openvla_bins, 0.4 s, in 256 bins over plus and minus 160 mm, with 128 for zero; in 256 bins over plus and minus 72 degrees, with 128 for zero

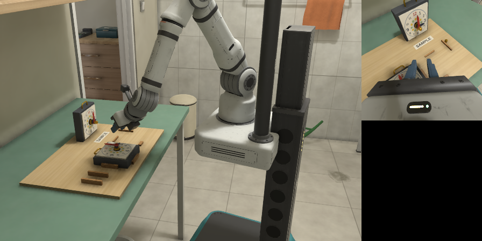R -229 26 1286, -52 42 74, 70 -28 66, 27. Camera 626, -1 -92 -39

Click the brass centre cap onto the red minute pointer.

123 106 187 125 175 146 62
